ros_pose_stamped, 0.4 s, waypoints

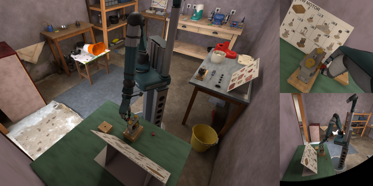R 322 355 132, -12 22 -97, 85 53 2, 5, tips 15 32 124, 16 58 125, 7 45 63. Base. Camera 508 912 883, -33 -67 -67, -91 42 2
pose: {position: {x: 0.3217, y: 0.3554, z: 0.1324}, orientation: {x: -0.480, y: -0.868, z: -0.070, w: 0.107}}
gripper: {position: 0.0046}
thumb: {thumb_x: 0.0149, thumb_y: 0.0319, thumb_z: 0.1244}
index: {index_x: 0.0158, index_y: 0.0578, index_z: 0.1252}
middle: {middle_x: 0.0068, middle_y: 0.0452, middle_z: 0.0634}
base: {forward: 0.0000, left: 0.0000, turn_left: 0.000}

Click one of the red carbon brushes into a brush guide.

pose: {position: {x: 0.3235, y: 0.3530, z: 0.1321}, orientation: {x: -0.484, y: -0.866, z: -0.070, w: 0.107}}
gripper: {position: 0.0000}
thumb: {thumb_x: 0.0167, thumb_y: 0.0430, thumb_z: 0.1214}
index: {index_x: 0.0177, index_y: 0.0476, index_z: 0.1224}
middle: {middle_x: 0.0068, middle_y: 0.0452, middle_z: 0.0632}
